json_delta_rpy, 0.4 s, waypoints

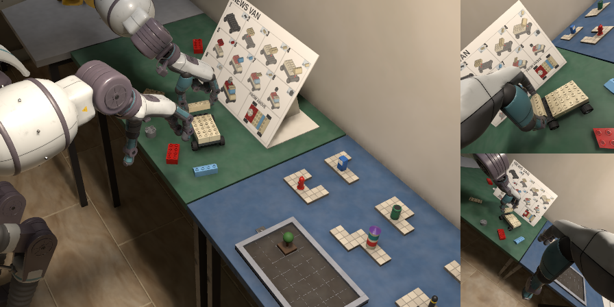R 342 -532 245, 0 0 -100, 100 0 0, 119, tips 21 -14 152, 30 130 154, 6 130 155. L 641 -307 84, 1 1 -100, -92 38 0, 37, tips 21 -19 153, 21 -97 155, 9 -56 79. Camera -180 -1359 1103, 49 55 -67, 75 -66 2

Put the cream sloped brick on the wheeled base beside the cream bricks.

{"right": {"position": {"x": 0.3, "y": -0.1, "z": 0.0}, "thumb": {"thumb_x": 0.0, "thumb_y": 0.1, "thumb_z": 0.0}, "index": {"index_x": 0.0, "index_y": -0.1, "index_z": 0.0}}, "left": {"position": {"x": -4.7, "y": -7.6, "z": -16.0}, "rotation": {"roll": -1.5, "pitch": 1.1, "yaw": -1.0}, "grip": 0.18, "thumb": {"thumb_x": 1.2, "thumb_y": -21.2, "thumb_z": -3.1}, "index": {"index_x": 2.9, "index_y": 21.9, "index_z": -3.1}, "middle": {"middle_x": 0.0, "middle_y": -0.5, "middle_z": 0.4}}}
